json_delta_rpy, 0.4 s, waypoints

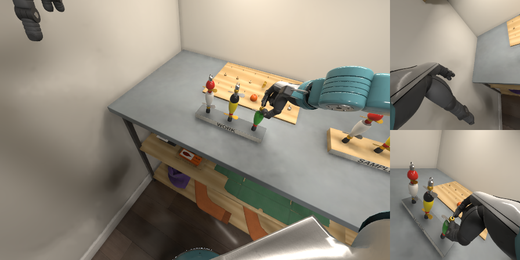R 443 -349 966, 22 30 -93, 87 -49 5, 6, tips 18 30 107, 19 58 109, 7 44 67. L 501 92 1245, 3 14 -99, -100 6 -2, 96, tips 15 12 123, 21 -106 124, 4 -106 125. Base. Head -19 50. Camera 153 -25 1327, 60 -21 -77, -33 -95 0

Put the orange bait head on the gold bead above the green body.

{"right": {"position": {"x": 15.3, "y": -45.3, "z": 2.8}, "rotation": {"roll": 0.0, "pitch": -0.1, "yaw": 2.1}, "grip": 0.32, "thumb": {"thumb_x": -3.2, "thumb_y": -18.0, "thumb_z": 4.6}, "index": {"index_x": -2.9, "index_y": 20.6, "index_z": -0.2}, "middle": {"middle_x": 0.0, "middle_y": 0.0, "middle_z": 5.0}}, "left": {"position": {"x": -0.4, "y": -0.1, "z": 0.2}}, "base": {"forward": 0.1, "left": -0.1, "turn_left": 0.0}, "head": {"pan": 0.2, "tilt": 0.0}}
